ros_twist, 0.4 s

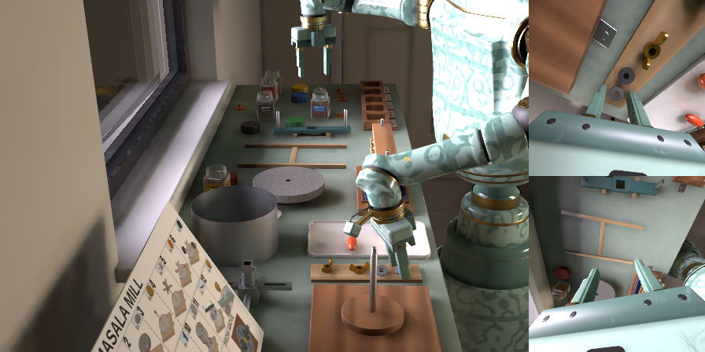R 398 -303 250, 0 1 -100, -100 1 0, 62. L 472 365 25, -23 0 -97, -6 -100 1, 36. Base. Camera 1072 1487 774, -26 -88 -40, -95 29 -4

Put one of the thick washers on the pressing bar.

right_twist: {linear: {x: 0.000, y: 0.000, z: 0.000}, angular: {x: 0.00, y: 0.00, z: 0.00}}
right_gripper: {position: 0.062}
left_twist: {linear: {x: -0.001, y: 0.001, z: -0.002}, angular: {x: 0.00, y: 0.01, z: 0.00}}
left_gripper: {position: 0.017}
cmd_vel: {linear: {x: 0.000, y: 0.000}, angular: {z: 0.000}}
